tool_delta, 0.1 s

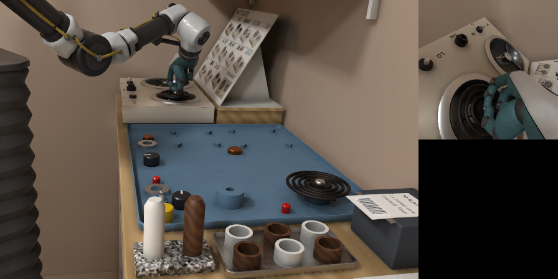R -80 292 1291, 0 100 0, -32 0 95, 0, tips 17 41 105, 22 49 106, 6 44 72, -10 40 64, -21 39 58. Base. Camera 369, 2 32 95, 100 -6 0

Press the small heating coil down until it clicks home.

R500500502500500500500t507530473i504475476m500500497r500500497l501501497 B500500500
